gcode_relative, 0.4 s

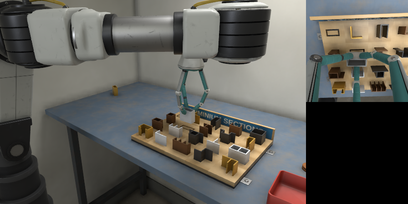R 510 -250 887, -2 0 -100, -49 -87 1, 23, tips 0 -17 198, 13 6 197, -20 10 200. Base. Camera -139 -729 1217, 66 67 -35, 71 -71 -2

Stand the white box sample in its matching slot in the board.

G91 G1 X0.2 Y-1.6 Z-17.0 A0.8 B1.7 C1.9 S8.1
